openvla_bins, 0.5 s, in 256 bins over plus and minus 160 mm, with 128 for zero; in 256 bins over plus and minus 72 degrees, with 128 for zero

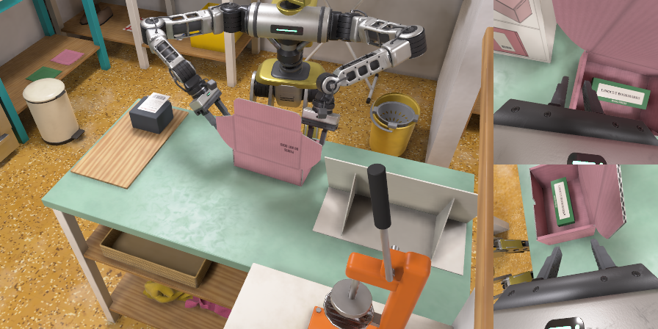R -79 -144 1496, 58 74 33, -43 63 -64, 56. L 216 -53 1427, -15 93 34, -91 -27 32, 28. Base. Camera 1062, -2 -72 -69

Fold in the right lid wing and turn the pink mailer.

87 172 81 110 154 101 121 118 176 159 128 128 129 72 128 128 128
